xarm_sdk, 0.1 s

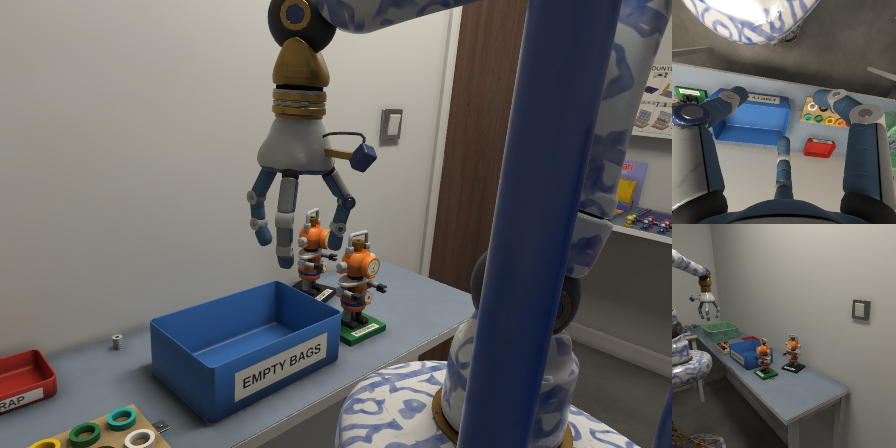R 236 200 1113, -1 0 -100, 5 100 0, 80, tips 0 -53 147, 39 22 147, -39 22 147. Base. Camera -282 422 1305, 85 -45 -28, -46 -89 6
arm.set_servo_cartesian([235.6, 200.3, 1113.1, 179.9, -0.4, 177.3])
arm.set_gripper_position(478)
arm.move_thumb(0.0, -53.2, 147.1)
arm.move_index(39.4, 22.5, 147.1)
arm.move_middle(-39.4, 22.5, 147.1)
base.move(0.0, 0.0, 0.0)

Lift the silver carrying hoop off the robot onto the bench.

arm.set_servo_cartesian([249.7, 185.8, 1110.9, 180.3, -0.2, 176.8])
arm.set_gripper_position(365)
arm.move_thumb(0.0, -45.2, 147.0)
arm.move_index(28.4, 16.5, 147.0)
arm.move_middle(-28.4, 16.5, 147.1)
